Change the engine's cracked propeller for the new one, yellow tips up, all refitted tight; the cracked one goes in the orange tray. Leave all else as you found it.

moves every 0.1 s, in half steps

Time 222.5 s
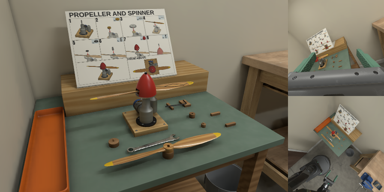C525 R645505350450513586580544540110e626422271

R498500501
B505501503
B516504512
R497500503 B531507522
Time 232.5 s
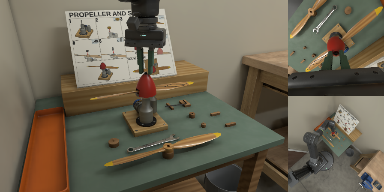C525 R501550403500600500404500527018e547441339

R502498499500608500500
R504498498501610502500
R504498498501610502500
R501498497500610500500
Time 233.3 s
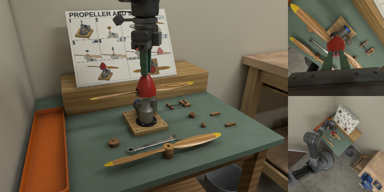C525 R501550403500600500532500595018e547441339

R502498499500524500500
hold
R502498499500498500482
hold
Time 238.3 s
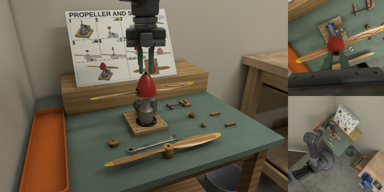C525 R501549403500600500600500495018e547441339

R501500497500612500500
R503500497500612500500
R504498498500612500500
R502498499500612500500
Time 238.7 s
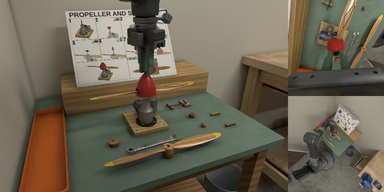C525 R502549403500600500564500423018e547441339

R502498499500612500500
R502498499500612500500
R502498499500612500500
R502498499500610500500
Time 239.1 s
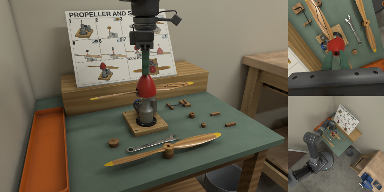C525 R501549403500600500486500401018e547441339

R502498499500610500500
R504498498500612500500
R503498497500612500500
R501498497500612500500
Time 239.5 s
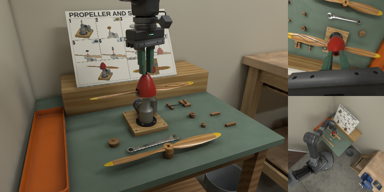C525 R501549403500600500417500444018e547441339

R502500499500612500500
R502500499500612500500
R502498499500612500500
R502498499501612502500
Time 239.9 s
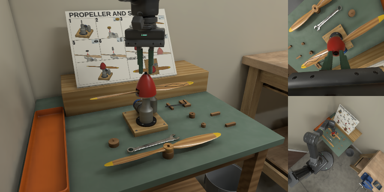C525 R501549403500600500403500523018e547441339

R502498499501612502500
R504498498500612500500
R504498498500612500500
R501498497500612500500
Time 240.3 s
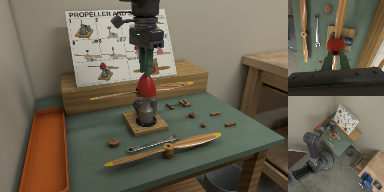C525 R501550403500600500443500582018e547441339

R501498497500610500500
R502498499500610500500
R502500499500612500500
R502500499500606500500
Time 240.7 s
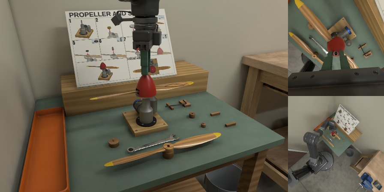C525 R501550403500600500532500595018e547441339

R504498498500566500500
hold
hold
R502498499500500500482
hold
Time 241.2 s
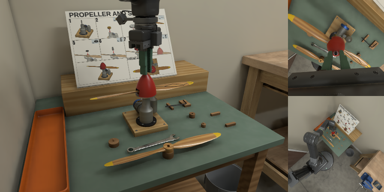C525 R502549403500600499550500587018e547441339

hold
hold
hold
hold
R502498499503492501500
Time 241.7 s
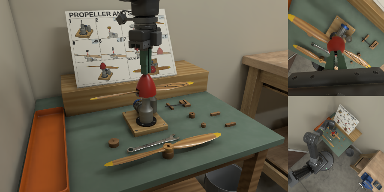C525 R501549403500600499549500587007e547441339

R502498499503454501500
R502498499500412500500
R502498499500392500500
R502498499500390500500
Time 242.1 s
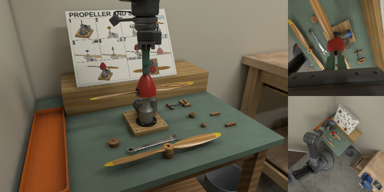C525 R501549403500600500487500599007e547441339

R502498499500388500500
R502498499500388500500
R502498499500388500500
R501498497500388500500
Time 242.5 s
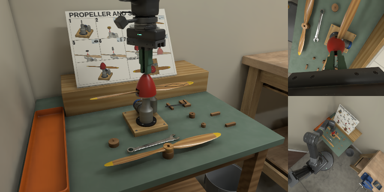C525 R501549403500600500418500557007e547441339

R501498497500388500500
R501498497500388500500
R504498498500388500500
R504498498500388500500
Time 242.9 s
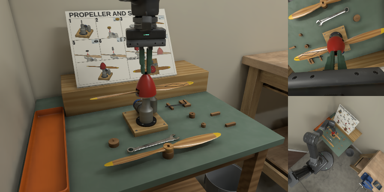C525 R501549403500600500402500478007e547441339

R504498498500390500500
R504498498500390500500
R504498498500388500500
R504498498500388500500
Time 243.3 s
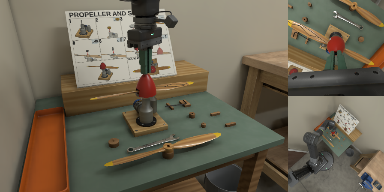C525 R501549403500600500450500413007e547441339

R504498498500388500500
R504498498500388500500
R504498498502388499500
R504498498502388499500
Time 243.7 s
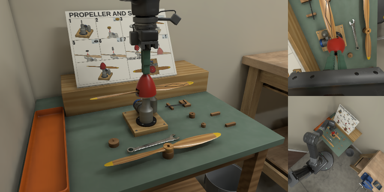C525 R501549403500600500531500405007e547441339

R504498498500388500500
R504498498500388500500
R504498498502388499500
R504498498502388499500
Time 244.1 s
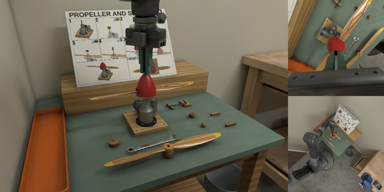C525 R501549402500600500591500459007e547441339

R502498499500388500500
R502498499500388500500
R502498499500388500500
R502498499500396500514
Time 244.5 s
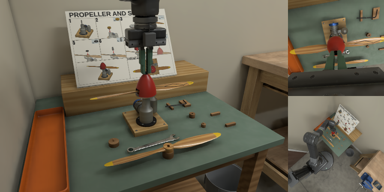C525 R501549403500600500592500539007e547441339

R502498499500434500511
hold
hold
hold
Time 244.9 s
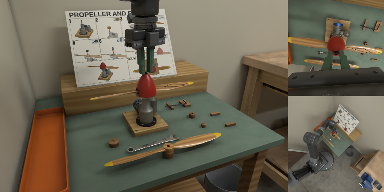C525 R501549403500600500583500556018e547441339

hold
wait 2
R504500498500546500500
R504500498500592500500
R502498499500610500500
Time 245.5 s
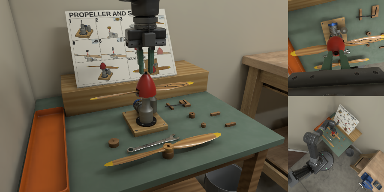C525 R501549403500600500599500516018e547441339

R502498499500612500500
R502498499500612500500
R502498499500612500500
R502498499502612499500
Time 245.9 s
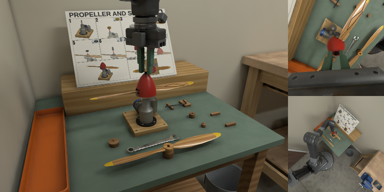C525 R501549403500600500578500438018e547441339

R504498498502612499500
R503498497500612500500
R502498499501612502500
R502498499501612502500
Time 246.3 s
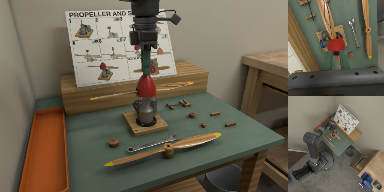C525 R501549403500600500517500401018e547441339

R504498498500610500500
R504498498498610501500
R502500499500612500500
R502500499500612500500
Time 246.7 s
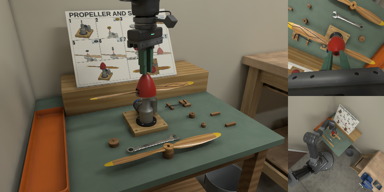C525 R502549403500600500431500428018e547441339

R501498497500612500500
R502498499500612500500
R502498499501612502500
R502498499501612502500
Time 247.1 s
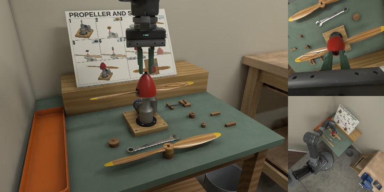C525 R501549403500600500400500503018e547441339

R504498498500612500500
R504498498500612500500
R502498499501612502500
R501498497501612502500
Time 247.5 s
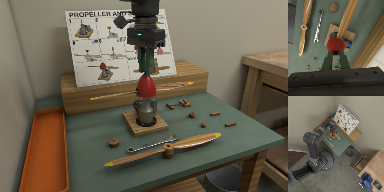C525 R501549403500600500435500576018e547441339

R501498497500612500500
R502498499500612500500
R502500499501610502500
R504500498501610502500
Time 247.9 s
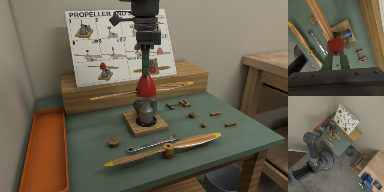C525 R501550403500600500512500599018e547441339

R504498498500604500500
R502498499500566500500
R502498499500524500500
hold
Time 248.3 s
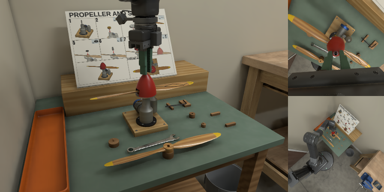C525 R501549403500600500550500587018e547441339

R502498499500500500482
hold
hold
hold
hold
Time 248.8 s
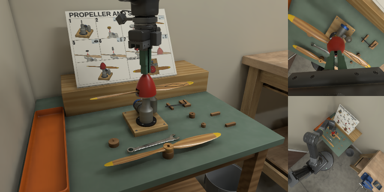C525 R501549403500600500550500587007e547441339

hold
R504498498500492500500
R504498498500454500500
R504498498500412500500
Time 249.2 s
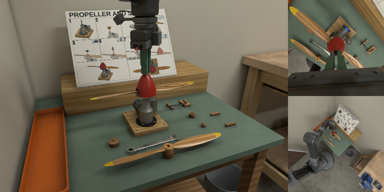C525 R501549403500600500528500596007e547441339

R504498498500392500500
R504498498500390500500
R504498498500388500500
R504498498500388500500
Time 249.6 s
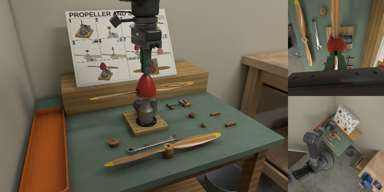C525 R501549403500600500458500591007e547441339

R504498498500388500500
R504498498500388500500
R504498498500388500500
R504498498500388500500
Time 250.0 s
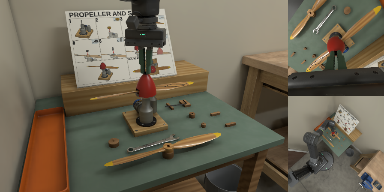C525 R501549403500600500404500529007e547441339

R504498498502388499500
R504498498502388499500
R504498498500388500500
R504498498499390498500
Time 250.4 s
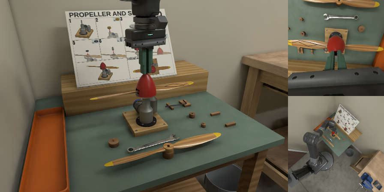C525 R501549403499600500420499440007e547440339

R504498498499390498500
R504498498500388500500
R504498498500388500500
R504498498502388499500
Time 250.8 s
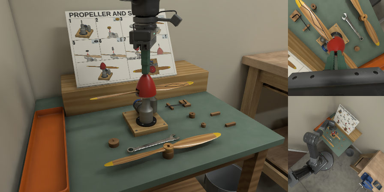C525 R501549403500600500490500401007e547441339

R504498498502388499500
R504498498500388500500
R504498498500388500500
R504498498500388500500
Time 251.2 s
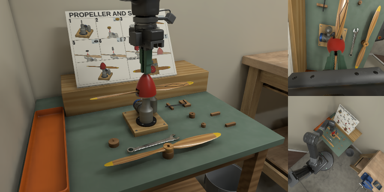C525 R501549403500600500567500425007e547441339

R504498498500388500500
R504498498500388500500
R504498498502388499500
R504498498502388499500
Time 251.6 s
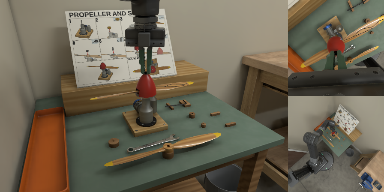C525 R501549403500600500600500499007e547441339

R504498498500388500500
R504498498500396500515
R504498498500434500511
hold
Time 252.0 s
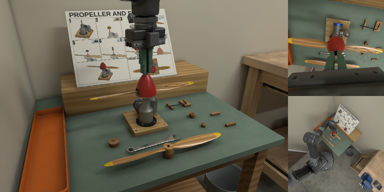C525 R501549403500600500583500556007e547440339

hold
R502498499
R502498499500500500500
hold
hold
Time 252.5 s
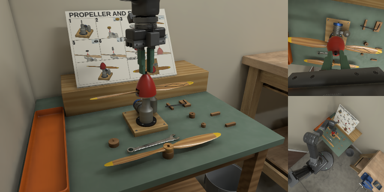C525 R502549403500600500583500556018e547441339

R502498499500546500500
R502498499500592500500
R502498499500610500500
R502498499500612500500
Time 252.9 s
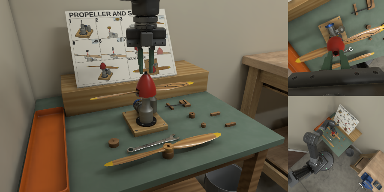C525 R502549403500600500600500496018e547441339

R501498497500612500500
R501500497500612500500
R502498499500612500500
R502498499500612500500
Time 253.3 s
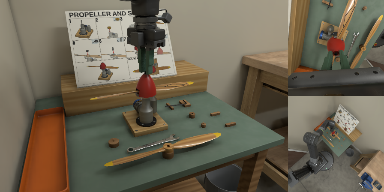C525 R501549403500600500564500423018e547441339

R502498499500612500500
R502498499500612500500
R504498498500612500500
R504498498500612500500
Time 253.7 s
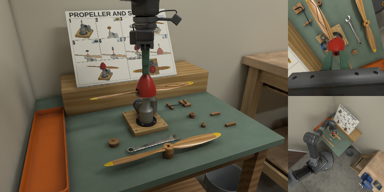C525 R502549403500600500486500401018e547441339

R502498499500612500500
R502498499500612500500
R501500497500612500500
R501500497500612500500
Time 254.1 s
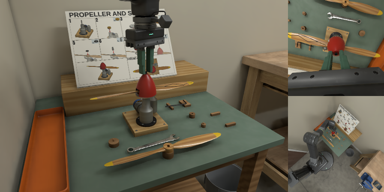C525 R501549403500600500417500444018e547441339

R502498499500612500500
R502498499501612502500
R504498498501612502500
R504498498500610500500
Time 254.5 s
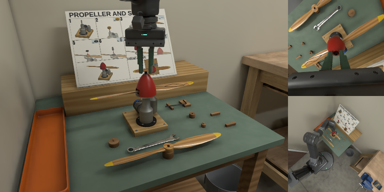C525 R501549403500600500401500513018e547441339

R502498499500610500500
R502498499500612500500
R502498499500612500500
R502498499501612502500
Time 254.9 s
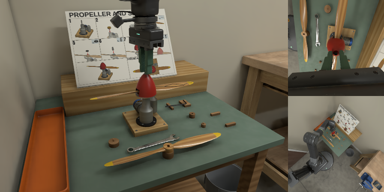C525 R501549403500600500452500588018e547441339

R501498497501612502500
R503498497500612500500
R504498498500612500500
R502500499500604500500
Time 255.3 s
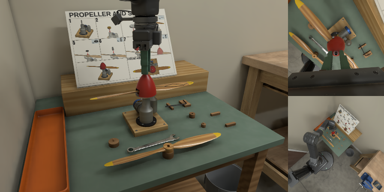C525 R501549403500600500532500595018e547441339

R502498499500566500500
hold
hold
R502498499501500502482
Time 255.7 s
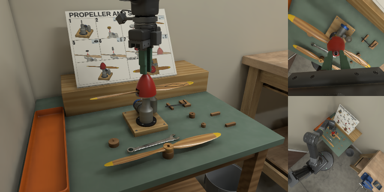C525 R501549403500600500550500587018e547441339

hold
hold
hold
hold
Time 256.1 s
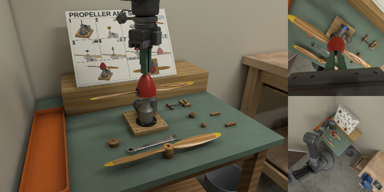C525 R501549403500600500550500587007e547441339

hold
R504500498500492500500
R504500498500454500500
R504500498502412499500
R504500498502392499500
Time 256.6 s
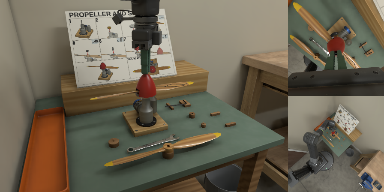C525 R501549403500600500518500598007e547440339

R504500498499388498500
R504498498499388498500
R504498498500388500500
R504498498500388500500
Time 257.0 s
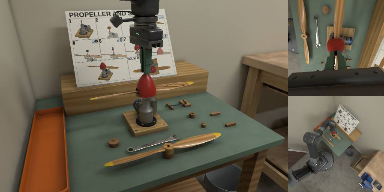C525 R501549403500600500440500580007e547440339

R502500499500388500500
R502500499500390500500
R502498499500390500500
R502498499500388500500
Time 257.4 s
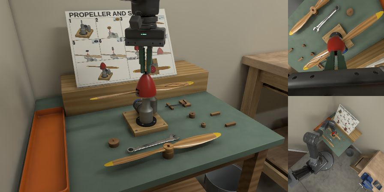C525 R501549403500600500400500510007e547441339

R502500499500388500500
R502500499502388499500
R502498499502388499500
R502498499500388500500
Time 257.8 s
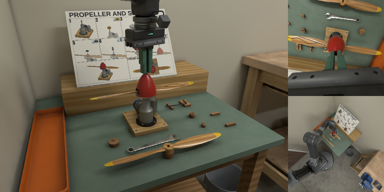C525 R501549403500600500426500433007e547441339

R502498499500388500500
R502498499500388500500
R502498499500388500500
R502498499500388500500
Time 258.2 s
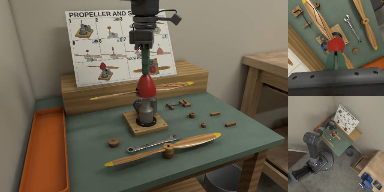C525 R501549403500600500500500400007e547441339

R502498499501388502500
R502498499501388502500
R502498499500388500500
R502498499502388499500
